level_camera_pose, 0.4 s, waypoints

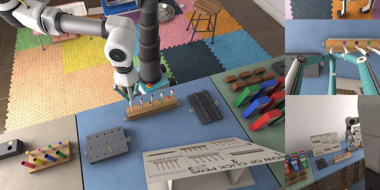R -77 636 381, 0 100 0, 97 0 -22, 0, tips 0 -5 200, 4 3 200, -4 3 200. Camera 1556, -4 84 54, 100 4 0
R481659345500600500597500478000t500500500i500500500m500500500

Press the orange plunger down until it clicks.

R481654345500600500597500478005t500511496i486492494m514491494
